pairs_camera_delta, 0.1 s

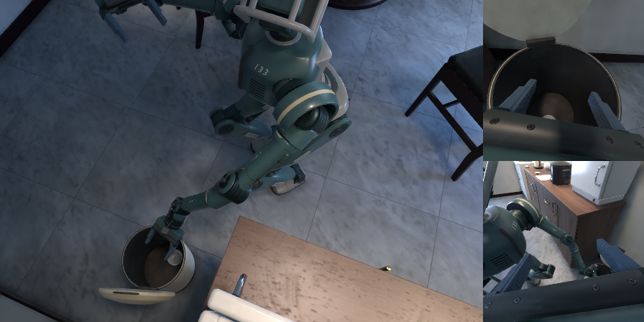R -248 -337 859, 60 79 9, -66 56 -50, 110. L -325 340 1313, -51 82 26, -79 -57 24, 90. Camera 1707, 0 -41 -91

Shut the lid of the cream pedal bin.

R: position x=+0 y=+0 z=+0 | L: position x=-7 y=+0 z=-23 rotation rx=-2.1 ry=+3.0 rz=-0.2
